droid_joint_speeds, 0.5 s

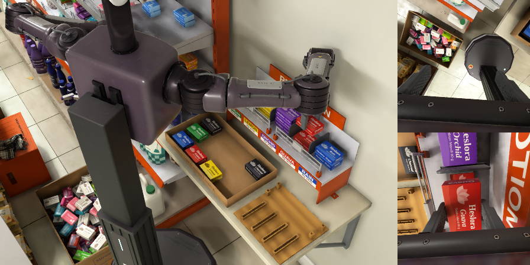R joints 94 69 -110 87 -74 2 42, 467 -442 1062, 0 0 -100, 91 -41 0, 55. L joints 104 86 -128 141 -73 -18 142, 260 290 1058, 0 0 -100, 0 -100 0, 110. Torso joints 924. Base. Camera -718 -750 2240, 58 39 -72, 52 -86 -5

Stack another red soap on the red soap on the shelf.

[-0.18, -0.10, -0.12, -0.12, 0.28, 0.00, 0.00, 0.53, 0.00, 0.00, 0.00, 0.00, 0.01, -0.01, -0.01, 0.00, 0.002, 0.000, 0.000, 0.000]
